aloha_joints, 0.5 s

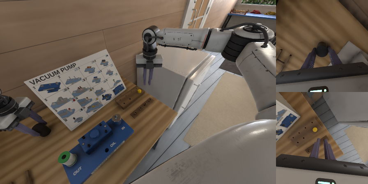R joints 99 44 -102 81 -83 85 60, 537 -279 918, 0 0 -100, -40 -92 0, 17. L joints 93 44 -110 76 -83 73 -83, 544 317 830, 0 0 -100, 92 -39 0, 47. Torso joints 341. Base. Camera 143 -34 1311, 63 -29 -72, -42 -91 0
[1.629, 0.776, -1.921, 1.326, -1.451, 1.278, -1.447, 0.37, 1.726, 0.765, -1.776, 1.422, -1.446, 1.492, 1.053, 0.13, 0.341, 0.000, 0.000, 0.000]

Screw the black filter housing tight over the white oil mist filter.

[1.719, 0.791, -1.891, 1.379, -1.427, 1.377, -1.336, 0.32, 1.726, 0.765, -1.776, 1.422, -1.446, 1.491, 1.053, 0.13, 0.341, 0.000, 0.000, 0.000]
